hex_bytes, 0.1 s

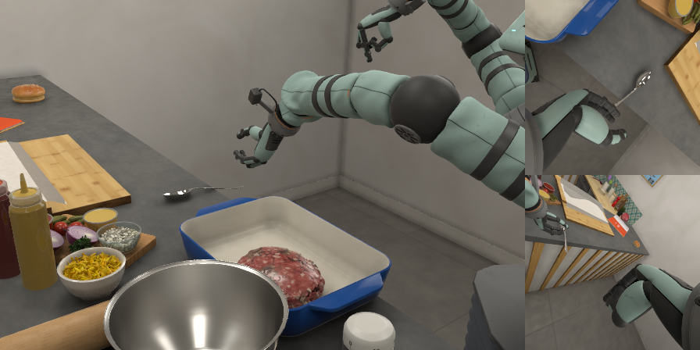R 237 218 1197, 0 100 0, -92 0 39, 0, tips 18 37 67, 15 40 104, 5 37 63. L -41 370 1049, -63 20 75, 2 -96 27, 22, tips 13 -22 104, 20 -56 105, 5 -56 105. Camera 479, 0 38 92, 100 -1 0

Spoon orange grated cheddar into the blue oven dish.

800800800800800800FFF8008008008008008008008008007E8768820800800800BB5800800800800800800800800800
